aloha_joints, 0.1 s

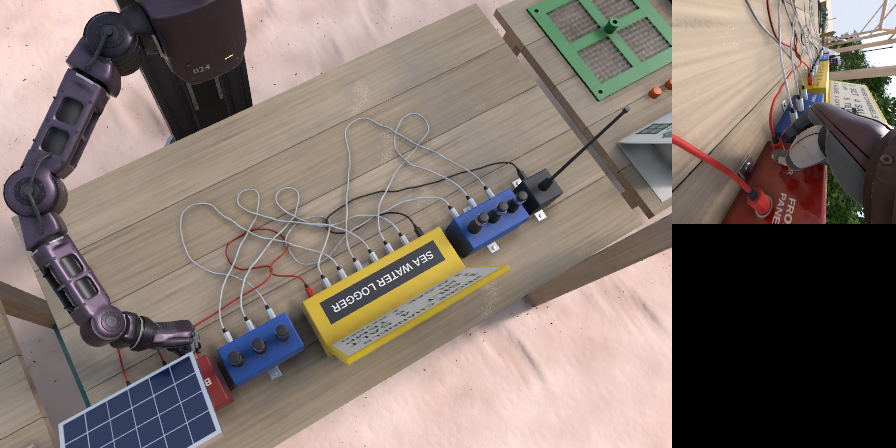R joints 76 57 -94 61 142 -47 -127, 601 -319 45, 60 1 -80, -2 100 0, 2, tips 12 30 105, 13 51 106, 6 38 52, -8 36 47, -18 35 42. Torso joints 630. Base. Camera 810 -175 1231, -24 20 -95, 50 86 6
[1.332, 0.996, -1.646, 1.070, 2.485, -0.819, -2.219, 0.02, 0.012, 0.030, 0.105, 0.013, 0.051, 0.106, 0.006, 0.038, 0.052, -0.008, 0.036, 0.047, -0.018, 0.035, 0.042, 0.630, 0.000, 0.000, 0.000]

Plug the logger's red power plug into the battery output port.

[1.331, 0.983, -1.642, 1.044, 2.488, -0.831, -2.226, 0.00, 0.015, 0.051, 0.097, 0.016, 0.030, 0.097, 0.005, 0.038, 0.053, -0.009, 0.036, 0.047, -0.018, 0.035, 0.042, 0.630, 0.000, 0.000, 0.000]
